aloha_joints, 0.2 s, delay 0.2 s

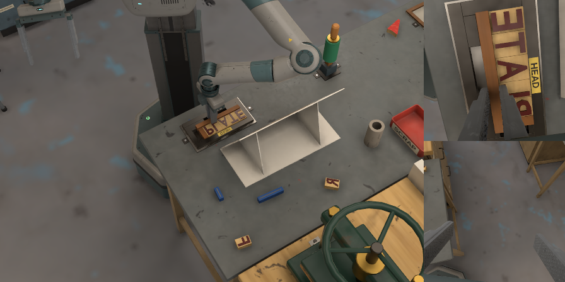R joints -9 129 34 135 -75 56 -124, 489 -278 1400, 52 9 -85, 17 -98 0, 128. L joints 63 43 -106 132 -129 79 37, 362 176 893, 1 -1 -100, 86 52 0, 17. Torso joints 883. Base. Camera 1621 287 2682, -54 -5 -84, -2 100 -5
[1.091, 0.742, -1.851, 2.296, -2.258, 1.382, 0.646, 0.13, -0.149, 2.253, 0.593, 2.359, -1.304, 0.977, -2.160, 1.00, 0.883, 0.000, 0.000, 0.000]

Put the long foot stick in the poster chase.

[1.088, 0.743, -1.854, 2.293, -2.262, 1.382, 0.645, 0.00, -0.149, 2.254, 0.593, 2.359, -1.304, 0.977, -2.160, 1.00, 0.883, 0.000, 0.000, 0.000]
